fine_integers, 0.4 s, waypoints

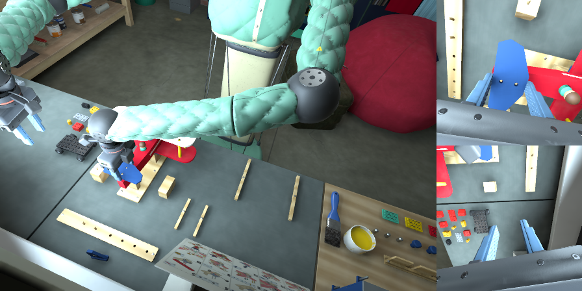R 831 -391 311, 0 0 -100, 98 19 1, 39. L 762 -194 157, 0 0 -100, -100 0 0, 57. Base. Camera 1080 187 854, -60 -15 -78, -35 93 9
83093,-39053,31134,19987,24203,70,3924,76190,-19356,15684,-22222,22174,19,5732,0,0,0

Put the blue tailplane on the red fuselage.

83100,-39067,31124,19989,24204,68,3924,76198,-19337,15087,-22214,22169,24,4728,1,3,0
